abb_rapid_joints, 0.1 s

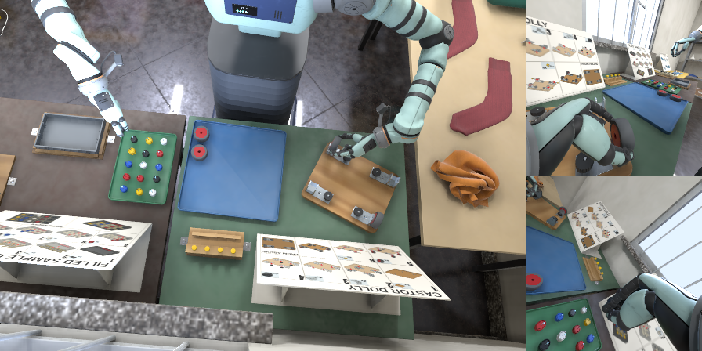R joints 47 102 -42 123 101 -37 16, 472 -296 212, 14 8 -99, 81 57 17, 0, tips 9 36 102, 19 38 104, 3 42 106. L joints -4 66 -5 108 137 -60 3, 364 282 71, -29 -73 -62, -93 37 0, 29, tips 12 -11 104, 12 -68 106, 5 -38 53. Torso joints 208. Base. Camera 841 56 1065, -33 2 -94, -13 99 6
T_ROB_R: MoveAbsJ [47.5,101.9,-42.4,123.5,101.5,-36.9,15.8], vmax, fine, tool0;
T_ROB_R: g_MoveTo 0.0;
T_ROB_R: Set_thumb [8.7,36.3,101.7];
T_ROB_R: Set_index [18.5,38.1,104.0];
T_ROB_R: Set_middle [2.5,42.4,106.0];
T_ROB_L: MoveAbsJ [-3.9,65.9,-4.7,108.4,137.1,-59.7,2.9], vmax, fine, tool0;
T_ROB_L: g_MoveTo 28.9;
T_ROB_L: Set_thumb [12.3,-11.3,104.5];
T_ROB_L: Set_index [12.1,-67.9,105.5];
T_ROB_L: Set_middle [5.3,-37.8,52.9];
Set_torso [207.9];
Set_base [0.0,0.0,0.0];

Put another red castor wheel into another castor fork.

T_ROB_R: Set_thumb [8.6,36.8,101.6];
T_ROB_R: Set_index [18.3,37.4,103.7];
T_ROB_R: Set_middle [2.8,41.0,105.3];
T_ROB_L: MoveAbsJ [-3.7,65.3,-5.3,107.8,136.6,-59.7,2.3], vmax, fine, tool0;
T_ROB_L: g_MoveTo 14.0;
T_ROB_L: Set_thumb [13.0,-23.1,103.3];
T_ROB_L: Set_index [13.2,-56.6,104.4];
